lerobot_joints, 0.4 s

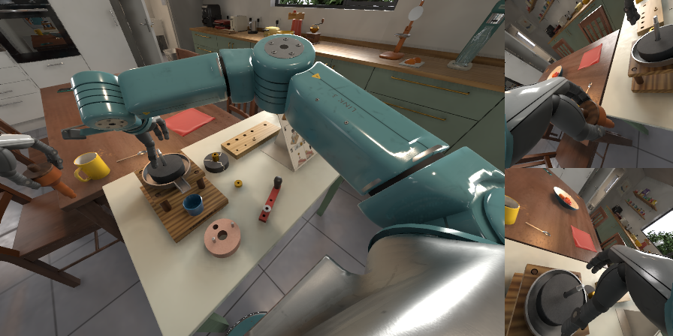R joints 115 10 -101 82 -119 90 -82, 623 -56 196, 10 -6 -99, 89 -43 12, 96, tips 15 -25 116, 21 90 126, 4 91 126. L joints 92 31 -61 65 76 -72 -6, 681 197 193, 0 0 -100, -82 57 0, 46, tips 15 -14 124, 21 -74 125, 4 -75 125. Torso joints 238. Base. Camera 163 -47 493, 57 -41 -71, -59 -81 0
{"right_j1.pos": 114.5, "right_j2.pos": 9.7, "right_j3.pos": -101.0, "right_j4.pos": 81.7, "right_j5.pos": -118.6, "right_j6.pos": 89.8, "right_j7.pos": -82.0, "right_grip.pos": 100, "right_thumb_x.pos": 15.2, "right_thumb_y.pos": -25.2, "right_thumb_z.pos": 116.1, "right_index_x.pos": 21.2, "right_index_y.pos": 89.9, "right_index_z.pos": 125.6, "right_middle_x.pos": 4.1, "right_middle_y.pos": 90.7, "right_middle_z.pos": 125.6, "left_j1.pos": 92.3, "left_j2.pos": 31.1, "left_j3.pos": -61.4, "left_j4.pos": 64.9, "left_j5.pos": 76.1, "left_j6.pos": -71.6, "left_j7.pos": -5.7, "left_grip.pos": 48, "left_thumb_x.pos": 15.4, "left_thumb_y.pos": -14.0, "left_thumb_z.pos": 124.4, "left_index_x.pos": 20.9, "left_index_y.pos": -74.2, "left_index_z.pos": 125.1, "left_middle_x.pos": 4.3, "left_middle_y.pos": -75.2, "left_middle_z.pos": 124.7, "t1.pos": 237.7, "forward.pos": 0.0, "left.pos": 0.0, "turn_left.pos": 0.0}

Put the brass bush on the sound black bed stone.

{"right_j1.pos": 112.5, "right_j2.pos": 26.2, "right_j3.pos": -102.0, "right_j4.pos": 90.3, "right_j5.pos": -120.4, "right_j6.pos": 74.2, "right_j7.pos": -99.7, "right_grip.pos": 95, "right_thumb_x.pos": 15.4, "right_thumb_y.pos": -28.2, "right_thumb_z.pos": 113.5, "right_index_x.pos": 21.2, "right_index_y.pos": 75.0, "right_index_z.pos": 125.2, "right_middle_x.pos": 4.2, "right_middle_y.pos": 78.1, "right_middle_z.pos": 125.0, "left_j1.pos": 92.4, "left_j2.pos": 31.2, "left_j3.pos": -61.4, "left_j4.pos": 64.9, "left_j5.pos": 76.1, "left_j6.pos": -71.7, "left_j7.pos": -5.7, "left_grip.pos": 32, "left_thumb_x.pos": 16.8, "left_thumb_y.pos": -41.9, "left_thumb_z.pos": 118.4, "left_index_x.pos": 19.7, "left_index_y.pos": -57.3, "left_index_z.pos": 121.2, "left_middle_x.pos": 4.1, "left_middle_y.pos": -65.2, "left_middle_z.pos": 121.9, "t1.pos": 237.6, "forward.pos": 0.0, "left.pos": 0.0, "turn_left.pos": 0.0}
